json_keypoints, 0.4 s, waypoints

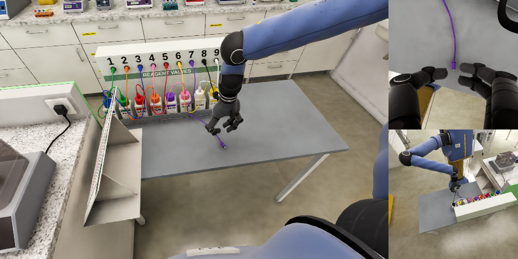R 591 -269 892, 0 0 -100, 20 -98 0, 21, tips 0 -22 159, 15 21 160, -15 21 160. Base. Camera 130 -26 1506, 62 -16 -77, -25 -97 0
{"arm": {"points": [591.0, -268.7, 1012.2, 586.6, -249.3, 892.1, 594.6, -289.1, 892.3], "thumb": [0.0, -22.5, 158.6], "index": [15.2, 20.6, 159.8], "middle": [-15.2, 20.8, 159.9]}, "base": [0.0, 0.0, 0.000]}

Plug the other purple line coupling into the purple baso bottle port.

{"arm": {"points": [583.2, -270.8, 953.2, 576.8, -251.0, 833.2, 588.9, -290.1, 833.1], "thumb": [0.0, -23.1, 159.0], "index": [15.2, 20.5, 159.9], "middle": [-15.2, 21.1, 160.1]}, "base": [0.0, -0.1, 0.000]}
